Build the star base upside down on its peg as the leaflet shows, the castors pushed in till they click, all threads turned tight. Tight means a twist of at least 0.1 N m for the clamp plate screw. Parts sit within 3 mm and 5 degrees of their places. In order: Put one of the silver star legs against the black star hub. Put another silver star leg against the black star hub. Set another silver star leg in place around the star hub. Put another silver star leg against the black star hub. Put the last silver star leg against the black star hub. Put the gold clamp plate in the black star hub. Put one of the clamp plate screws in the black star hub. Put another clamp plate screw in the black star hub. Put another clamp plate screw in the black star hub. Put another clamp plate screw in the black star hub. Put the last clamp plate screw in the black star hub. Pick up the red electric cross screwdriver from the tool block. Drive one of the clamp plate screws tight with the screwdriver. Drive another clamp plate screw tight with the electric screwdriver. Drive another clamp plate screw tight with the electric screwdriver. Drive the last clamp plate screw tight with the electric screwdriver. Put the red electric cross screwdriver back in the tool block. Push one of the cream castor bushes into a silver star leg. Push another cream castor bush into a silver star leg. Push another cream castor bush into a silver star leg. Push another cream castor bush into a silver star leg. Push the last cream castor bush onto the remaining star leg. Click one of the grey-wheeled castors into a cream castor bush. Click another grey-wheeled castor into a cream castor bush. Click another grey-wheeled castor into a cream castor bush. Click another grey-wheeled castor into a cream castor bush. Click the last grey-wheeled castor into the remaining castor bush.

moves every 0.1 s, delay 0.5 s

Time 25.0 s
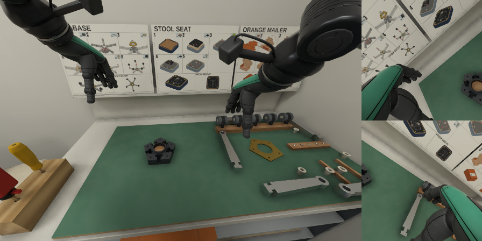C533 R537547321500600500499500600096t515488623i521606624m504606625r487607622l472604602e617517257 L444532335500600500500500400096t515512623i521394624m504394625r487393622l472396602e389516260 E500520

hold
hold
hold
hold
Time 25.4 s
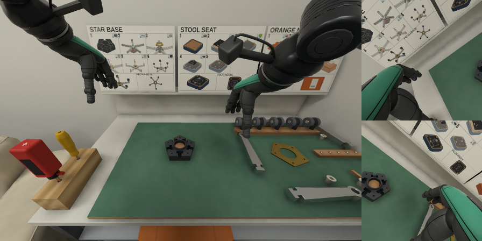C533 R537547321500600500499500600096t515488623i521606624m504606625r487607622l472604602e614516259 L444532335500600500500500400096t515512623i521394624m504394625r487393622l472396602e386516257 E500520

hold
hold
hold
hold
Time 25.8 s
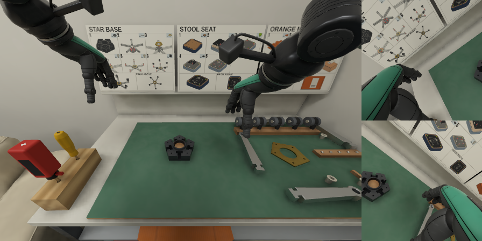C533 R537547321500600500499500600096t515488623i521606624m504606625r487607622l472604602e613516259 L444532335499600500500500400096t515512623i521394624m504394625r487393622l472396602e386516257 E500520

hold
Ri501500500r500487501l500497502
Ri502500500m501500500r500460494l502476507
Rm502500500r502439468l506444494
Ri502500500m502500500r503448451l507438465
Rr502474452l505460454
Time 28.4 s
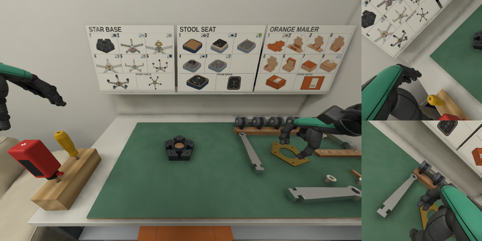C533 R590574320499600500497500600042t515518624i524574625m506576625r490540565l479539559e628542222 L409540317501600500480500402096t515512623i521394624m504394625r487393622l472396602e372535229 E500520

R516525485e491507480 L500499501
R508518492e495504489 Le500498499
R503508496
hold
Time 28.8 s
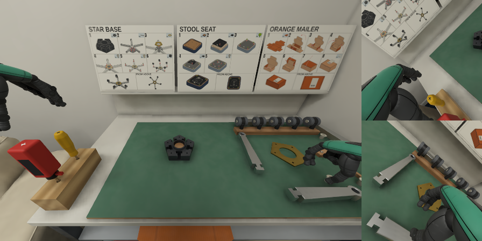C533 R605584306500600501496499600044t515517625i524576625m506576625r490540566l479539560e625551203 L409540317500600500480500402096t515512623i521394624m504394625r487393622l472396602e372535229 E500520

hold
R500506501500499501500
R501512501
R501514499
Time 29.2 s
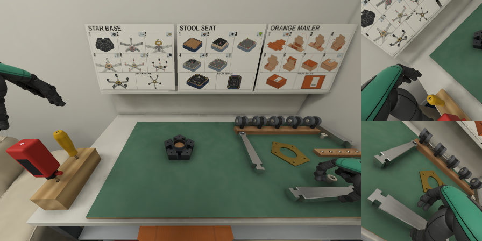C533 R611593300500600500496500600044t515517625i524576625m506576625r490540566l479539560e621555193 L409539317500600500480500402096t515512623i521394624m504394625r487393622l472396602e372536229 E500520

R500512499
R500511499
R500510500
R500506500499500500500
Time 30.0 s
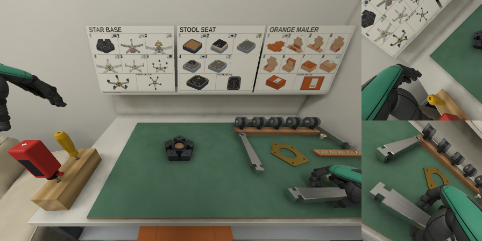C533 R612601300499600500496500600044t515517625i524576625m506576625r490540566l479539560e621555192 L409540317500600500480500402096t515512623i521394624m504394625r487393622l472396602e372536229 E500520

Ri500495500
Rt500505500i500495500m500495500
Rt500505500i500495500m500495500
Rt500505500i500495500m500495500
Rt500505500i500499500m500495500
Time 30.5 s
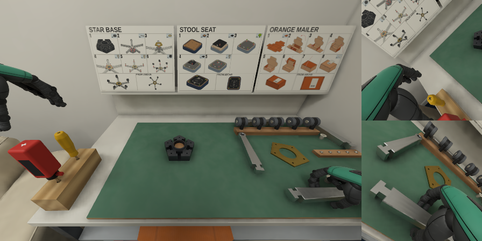C533 R612602300499600499496501600041t515519625i524575625m506575625r490540566l479539560e621554192 L409540317500600500480500402096t515512623i521394624m504394625r487393622l472396602e372536229 E500520

Rt500501500i500498500m500499500
Rt500508498i499495499m500496499r500500499l500500499
Rt501516495i499490498m500492497r500500497l500500497
R500499500t502522493i498488497m500489496l501500497
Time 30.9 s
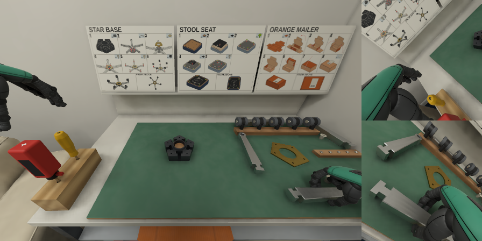C533 R612602300499600499496501600029t515525625i524569626m506569626r490540566l479539560e621554192 L409540317500600500480500402096t515512623i521394624m504394625r487393622l472396602e372536229 E500520

R500491500r500500497
R500482500t502521493i498487496m500488495r500500497l501501497e500503501
R499474500e500505501
R500471500r500500497
R500479500t502522493i499488497m499489496r500500497l500500498
hold
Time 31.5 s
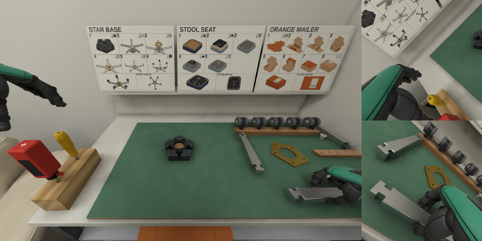C533 R612602300499600499496501600024t515528624i524568626m506567626r490540564l479539557e621554192 L409540317500600500480500402096t515512623i521394624m504394625r487393622l472396602e372536229 E500520

Rr500501497l500500498
hold
R498499502
R489499511500501500500r500501499l500501499
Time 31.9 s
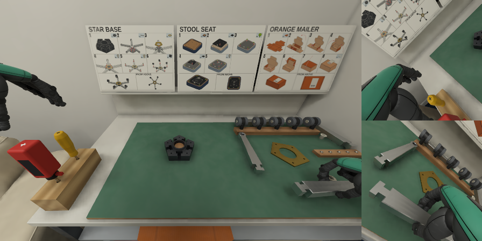C533 R612591300500600500496500600024t515528624i523567625m507567625r490540560l479540555e621555193 L409540317500600500480500402096t515512623i521394624m504394625r487393622l472396602e372535229 E500520

R478499521500503500500
R469500529500505500500
R465500533501505500500r499501499l500501499
R462499533501505499500
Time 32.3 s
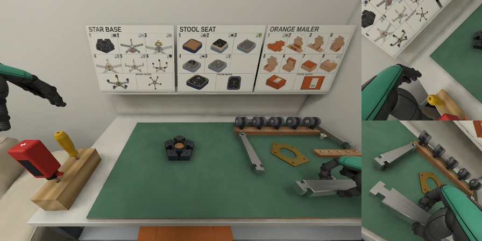C533 R611591300499600499496501600024t515528624i524567626m506567625r490541557l479540552e621555193 L409540317500600500480500402096t515512623i521394624m504394625r487393622l472396602e372535229 E500520

R461499532500505499500
R460500530500505500500
R458500528501506500500
R457499526501506500500
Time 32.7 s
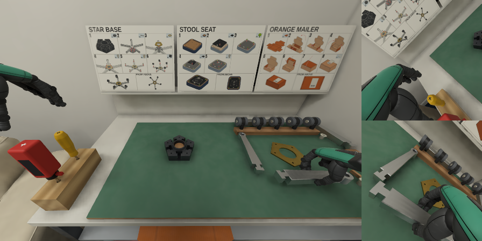C533 R601591310499600499501501600024t515528624i524567626m506567625r490541557l478541552e625551202 L409540317500600500480500402096t515512623i521394624m504394625r487393622l472396602e372536229 E500520

R456499524501506500500e489481553
R454499520501506500500e484480551
R453499518501506500500
R451500514500506500500
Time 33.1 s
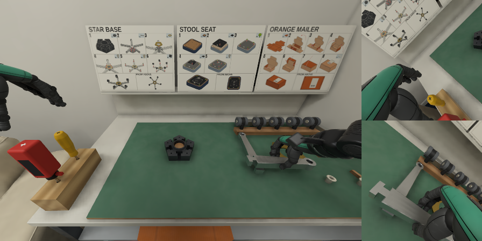C533 R584591324500600499508501600024t515528624i524567626m506567625r490542556l478542551e628543224 L409540317500600500480500402096t515512623i521394624m504394625r487393622l472396602e372535229 E500520

R451499511500506500500
R451499508500506500500e468489543
R451499506501505500500e466490539
R457499505501505500500e468491532
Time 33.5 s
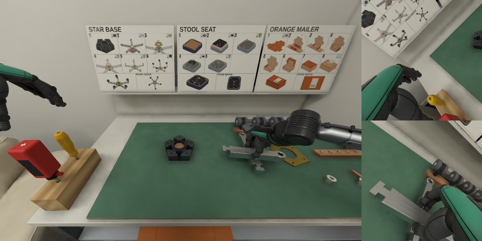C533 R564592333500600500517500599024t515528624i524567626m506567625r490542556l478542551e623535247 L409540317500600500480500402096t515512623i521394624m504394625r487393622l472396602e372536229 E500520

R467499503501504500500
R482499501500502500500
R494499500
hold
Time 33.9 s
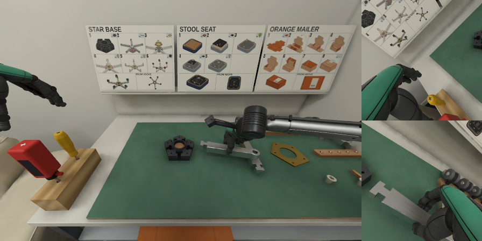C533 R543592338500600499526501597024t515528624i524567626m506567625r490542556l478542551e611530267 L409540317500600500480500402096t515512623i521394624m504394625r487393622l472396602e372535229 E500520

hold
R500501499500499501500
R499504499500499502500
R499506499500500502500
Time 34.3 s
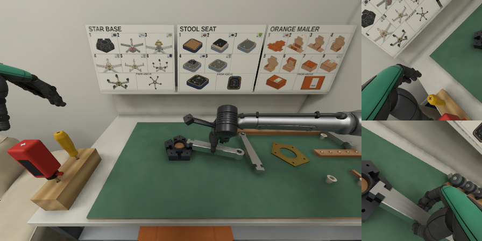C533 R531592339500600500530500595024t515528624i524567626m506567625r490542556l478542551e600527277 L409540317500600500480500402096t515512623i521394624m504394625r487393622l472396602e372535229 E500520

R500506500
R500506500
R500506500
R500508499
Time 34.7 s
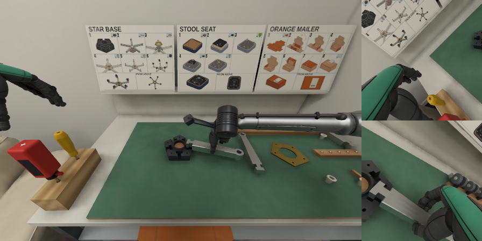C533 R531593339499600500530500596024t515528624i524567626m506567625r490542556l478542551e600528277 L409540317500600500480500402096t515512623i521394624m504394625r487393622l472396602e372535229 E500520

R500510499
R500511499
R500511500
R500507500
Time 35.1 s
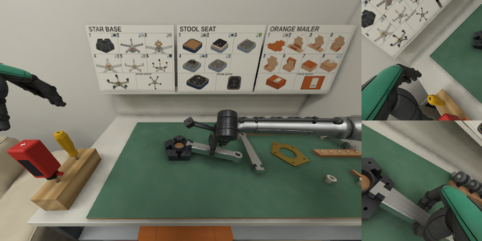C533 R531596339498600500530501595024t515528624i524567626m506567625r490542556l478542551e600529278 L409540317500600500480500402096t515512623i521394624m504394625r487393622l472396602e372535229 E500520

hold
hold
hold
Rt501511497i499494498m500495498
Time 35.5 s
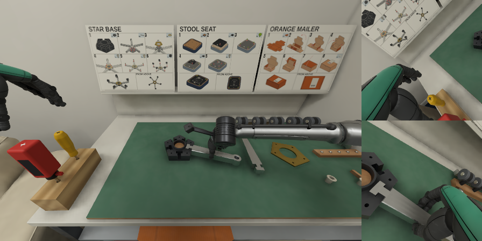C533 R531601339498600500530501595024t515528624i524567626m506567625r490542556l478542551e600531278 L409540317500600500480500402096t515512623i521394624m504394625r487393622l472396602e372535229 E500520

Rt500501500i500500501m500499500
Rt500499500i500501500m500501500
Rt500499500i500502500m500502500
R500501499t500498500i500502500m500502500
Rt500498500i500503500m500503500
Rt500492500i500507500m500508500r500500503l501498502
Rm500507500r500499504l500499503
Rr500498508l501498506
Rl500500504
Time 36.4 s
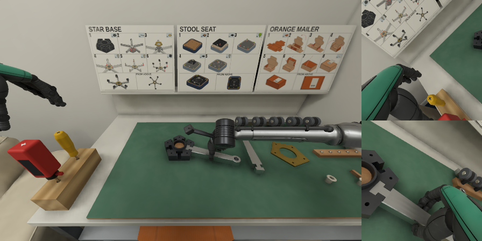C533 R531602339498600500530501595028t515525625i524569626m506568626r490542556l478542551e600532279 L409540317500600500480500402096t515512623i521394624m504394625r487393622l472396602e372535229 E500520

Rl500499502
Rr500500502l500500502
R500495500r500500502
R500487500
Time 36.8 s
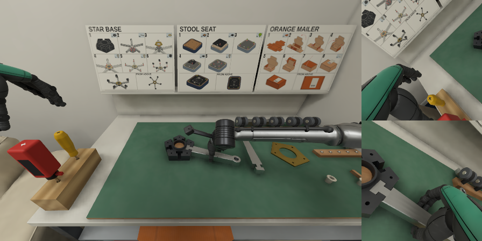C533 R531602339498600500530501595040t515519625i524575626m506575626r490542558l478541553e600532279 L409540317500600500480500402096t515512623i521394624m504394625r487393622l472396602e372535229 E500520

R500480500l501500501e501488497
R500476500
R500479500
Rl500499501
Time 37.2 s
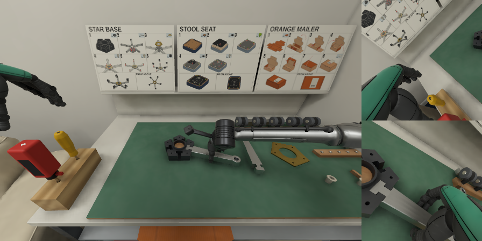C533 R531602339498600500530501595044t515517625i524576626m506576626r490540564l478540557e600532279 L409540317500600500480500402096t515512623i521394624m504394625r487393622l472396602e372535229 E500520

hold
R500500500
hold
R503499500500497500500
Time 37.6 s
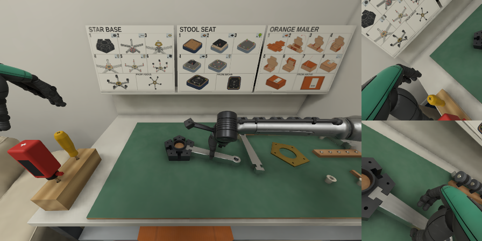C533 R531595339498600500530501595044t515517625i524576626m506576626r490540566l479540558e600529278 L409540317500600500480500402096t515512623i521394624m504394625r487393622l472396602e372535229 E500520

R508499501501491500500
R512500502501486500500
R515501502500483500500
R516501502500482500500
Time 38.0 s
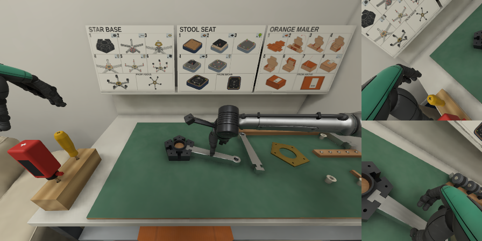C533 R531592339498600500530501595044t515517625i524576626m506576626r490540566l478539559e601528277 L409540317500600500480500402096t515512623i521394624m504394625r487393622l472396602e372536229 E500520

R516500502500481500500
R516500502500481500500
R516500503500481500500
R516500503501481501500e512501483
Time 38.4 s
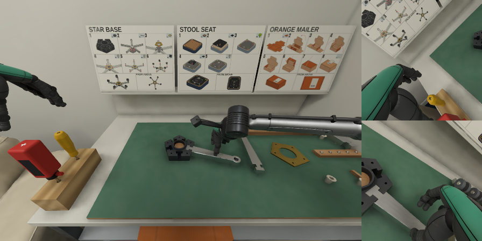C533 R534592340498600500515500599044t515517625i524576626m506576626r490540566l478539559e605529274 L409540317500600500480500402096t515512623i521394624m504394625r487393622l472396602e372536229 E500520

R517500503501481501500e511502484
R517500502500481500500e508504488
R516501503500481500500
R516499503501481500500
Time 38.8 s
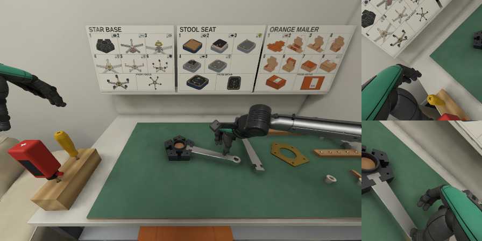C533 R541593341499600499487500599044t515517625i524576626m506576626r490540566l478539559e613531266 L409540317500600500480500402096t515512623i521394624m504394625r487393622l472396602e372536229 E500520

R516500502500481500500
R516500502500481500500
R516501503500481500500
R516501503500481500500
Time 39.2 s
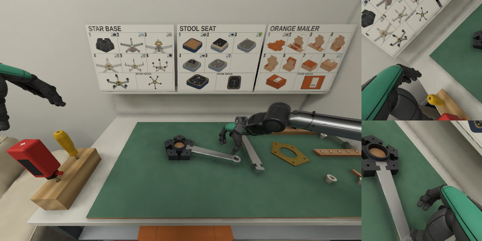C533 R548592342498600499459500591044t515517625i524576626m506576626r490540566l478539559e617532259 L409539317500600500480500402096t515512623i521394624m504394625r487393622l472396602e372535229 E500520

R516500502500481500500
R516500502501480500500
R516500503501480499500
R516500503500481499500
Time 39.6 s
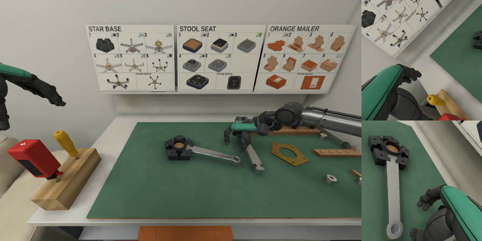C533 R555592343498600500435499576044t515517625i524576626m506576626r490540566l478539559e619535256 L409539317500600500480500402096t515512623i521394624m504394625r487393622l472396602e372535229 E500520

R516501503500481500500e494499509
R516501502500481500500
R516500502500481500500
R515501502500482500500
